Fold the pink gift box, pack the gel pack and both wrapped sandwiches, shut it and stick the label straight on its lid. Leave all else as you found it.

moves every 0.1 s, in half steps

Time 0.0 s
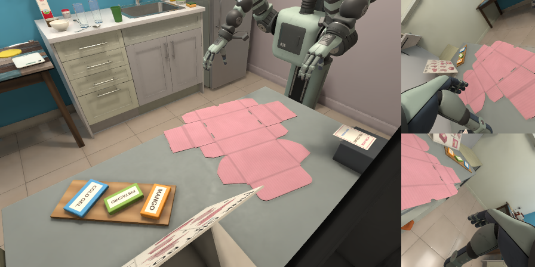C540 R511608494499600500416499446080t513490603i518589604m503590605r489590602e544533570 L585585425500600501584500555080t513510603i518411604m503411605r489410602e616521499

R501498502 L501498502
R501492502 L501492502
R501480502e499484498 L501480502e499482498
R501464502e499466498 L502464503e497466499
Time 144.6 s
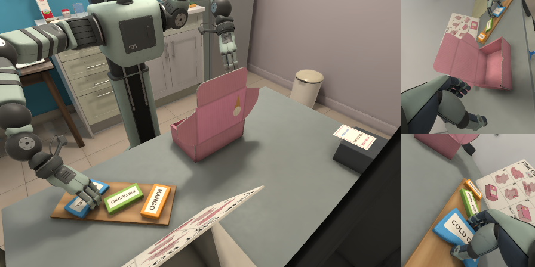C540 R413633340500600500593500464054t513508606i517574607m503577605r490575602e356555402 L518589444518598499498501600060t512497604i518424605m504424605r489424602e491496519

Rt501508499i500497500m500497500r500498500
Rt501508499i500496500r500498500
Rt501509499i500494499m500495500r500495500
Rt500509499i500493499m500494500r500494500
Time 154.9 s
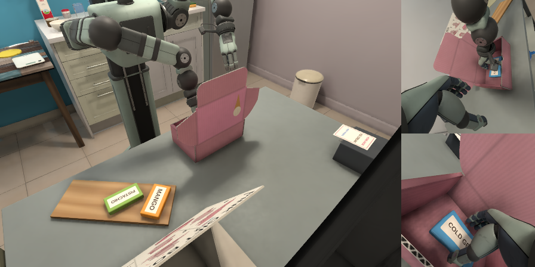C540 R501630404500600500560500420069t512499604i518580606m503581606r489581602e428547416 L519589444518598499498501600060t512497604i518424605m504424605r489424602e490496520

R488436495500498500500
R476434490502494499500m500499500r500499500
R455450477503490498500i500499500
R432468465508486498500t500501500
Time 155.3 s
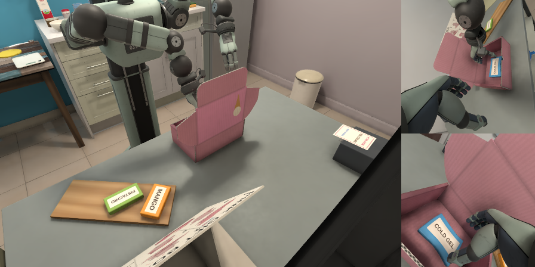C540 R496618401500600501564501423069t512499604i518580606m503580606r489581602e419539412 L519589444518598499499501600060t512497604i518424605m504424605r489424602e491496519

R418484457512484498500
R413490451514482497500m500499500r500499500
R414494445516480496500i500499500
R418496440516478496500t500501500r500498500e392522471
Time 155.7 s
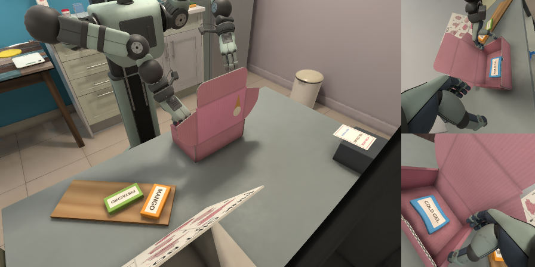C540 R477615390502599512574507433067t512499604i518579606m503580606r489580602e394538403 L518589444518598499499501600060t512497604i518424605m504424605r489424602e491496519

R426498434514476497500t500504501e410532479
R436502428511476496500t501509501i500497501m500498500e439526489
R454504418503474496500t500501500i500500499m500499500e469518494
R471508411495472498500t500500499i500501500r500499500
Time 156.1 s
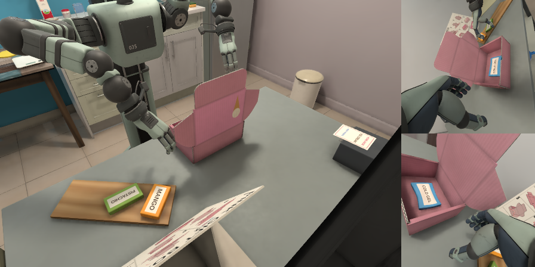C540 R463616373502598520585509449060t513505605i517577606m503578606r489579602e379544400 L518589444518598499498501600060t512497604i518424605m504424605r489424602e491496519

R490512409486474499500t500503500i500498500m500498500
R505512408480474497500t500499500i500499500r500499500
R511510409478476498500t500498500
R514506414479478500500
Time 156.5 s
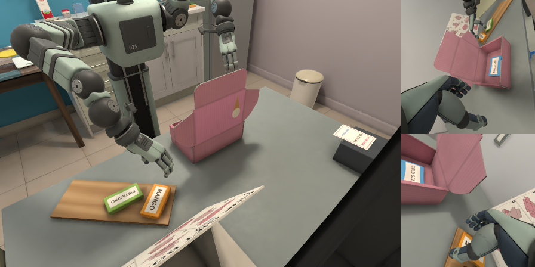C540 R463618352500600508594503466060t513504605i517576606m503577606r489578602e388548399 L518589444518598499498501600060t512497604i518424605m504424605r489424602e491496519

R511504434486482499500
R505500456490488499500
R500498479
hold
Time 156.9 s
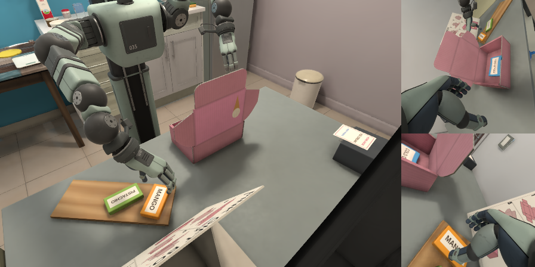C540 R465619341500600500597500476062t513502605i517577605m503576606r489578602e398553400 L518589444518598499498501600060t512497604i518424605m504424605r489424602e490496519

hold
hold
hold
hold
hold
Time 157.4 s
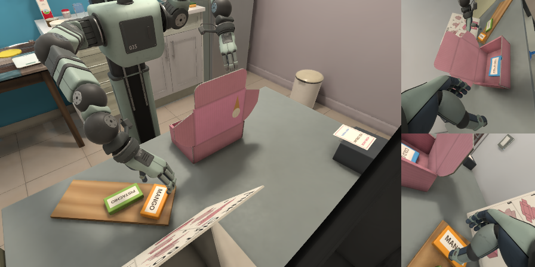C540 R465619341500600500597500475062t513502605i517577605m503576606r489578602e398553400 L518589444518598499498501600060t512497604i518424605m504424605r489424602e491496519

R498498505
hold
hold
hold
R497508504500498500500
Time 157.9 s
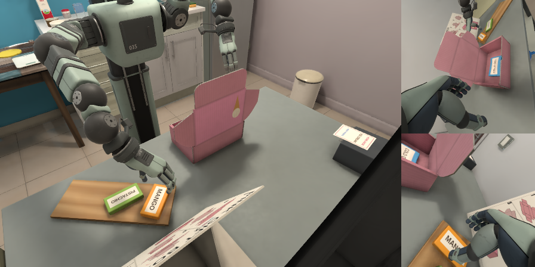C540 R465619341500600500597500475062t513502605i517577605m503576606r489578602e397553400 L518589444518598499498501600060t512497604i518424605m504424605r489424602e491496519

R495522503500496500500
R494536501500496500500
R492544502500496500500t500501500i500499500r500499500
R495542503t500504500m500499500
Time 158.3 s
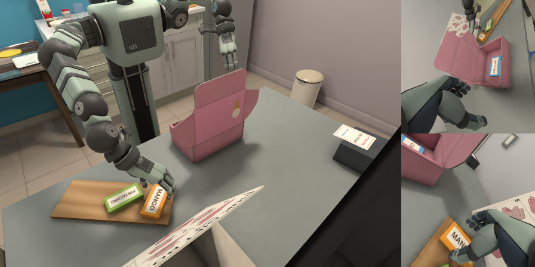C540 R464627341500600500598500478062t513502605i517577605m503576606r489577602e398558399 L518589444518598499498501600060t512497604i518424605m504424605r489424602e491496519

R497534502t500501500r500498500
R497522504t500503500i500497500m500497500r500496500
R497512504t500504500m500499500
R499504503t500501500i500499500m500499500r500499500
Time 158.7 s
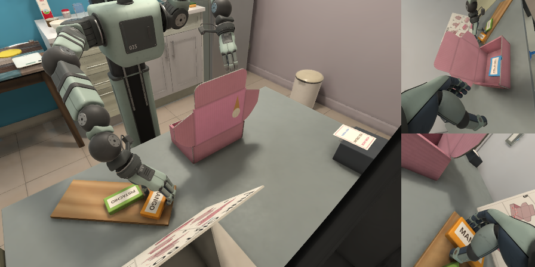C540 R463632341500600500598500479057t513505605i517575605m503575606r489575602e399562399 L518589444518598499498501600060t512497604i518424605m504424605r489424602e491496519

Rt500501500r500499500
Rt500499500i500499500m500499500
Rt500501500m500498500r500498500
Rt500499500i500501500m500499500r500497500
Rt500505500i500498500m500499500
Rt500501500i500499500m500499500
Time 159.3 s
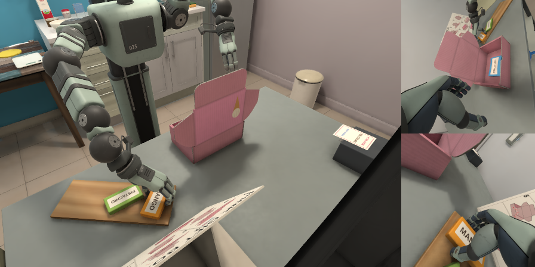C540 R463633341500600500598500479053t513508605i517573605m503573606r489571602e399562399 L518589444518598499498501600060t512497604i518424605m504424605r489424602e491496519

Ri501500500
Rt500504500i500498500m500497500
Rt500509499i500495500m500496499
Rt500512499i500493500m500496499
Rr500496500
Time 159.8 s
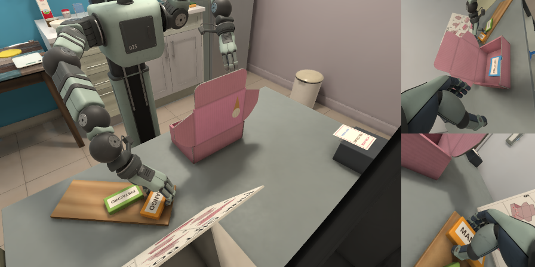C540 R463633341500600500598500479047t513511604i518571606m503571605r489571602e399562399 L518589444518598499498501600060t512497604i518424605m504424605r489424602e491496519

Rt500511499i500493500m500495500r500494500
Rm500494500r500498500
hold
Rm500496499
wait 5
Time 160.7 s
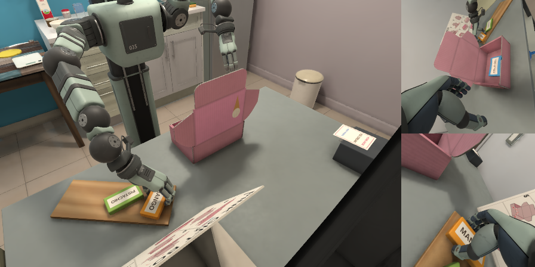C540 R463633341500600500598500479046t513511605i518570606m503569605r489569602e399562399 L518589444518598499498501600060t512497604i518424605m504424605r489424602e491496519

R498486505
R498472505
R499456503
R499448503
